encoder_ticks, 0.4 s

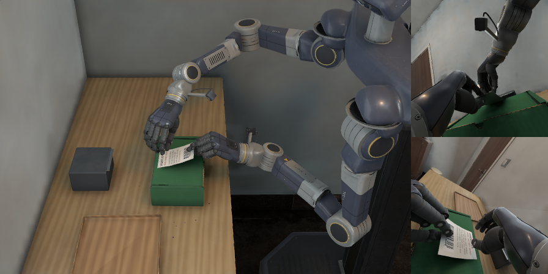R joints 33 81 -92 76 115 -33 -39, 587 4 902, 16 34 -93, 41 83 38, 22, tips 15 28 125, 21 65 126, 4 65 125, -12 66 122, -28 68 110. L joints 15 2 -65 95 -102 -55 103, 507 3 894, 93 -1 -37, -37 -16 -91, 0, tips 16 -39 123, 18 -50 125, 6 -45 63, -10 -43 56, -22 -42 51. Torso joints 496. Base. Camera 478 1131 1830, -1 -79 -62, -100 1 0
2425,2971,1001,2918,3358,1671,1601,22,15,28,125,21,65,126,4,65,125,-12,66,122,-28,68,110,2224,2075,1311,3126,889,1427,3217,0,16,-39,123,18,-50,125,6,-45,63,-10,-43,56,-22,-42,51,496,0,0,2048

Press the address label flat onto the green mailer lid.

2402,2951,980,2903,3353,1701,1592,22,15,28,125,21,66,126,4,66,125,-12,65,122,-28,68,110,2232,2048,1315,3108,842,1433,3256,0,18,-48,120,19,-40,120,6,-45,64,-11,-43,56,-21,-42,50,496,0,0,2048
